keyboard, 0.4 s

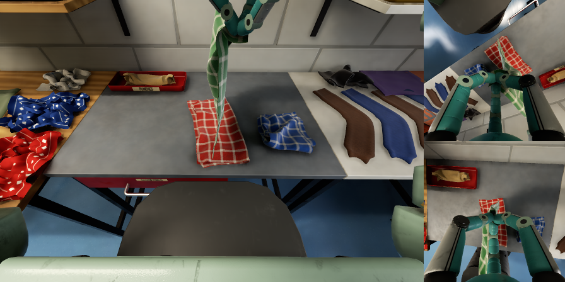R 37 67 508, -12 91 40, 88 28 -38, 1, tips 0 -10 144, 5 3 142, -9 4 142. L 40 69 254, 0 100 0, -100 0 3, 0, tips 0 8 142, 4 -2 141, -11 -2 142. Base. Head 0 52. Camera 1204, 0 78 62, 100 0 0

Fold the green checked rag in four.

R> a1 f1 w2 z17 L> a1 w2 z17 B 5 75 -0.2
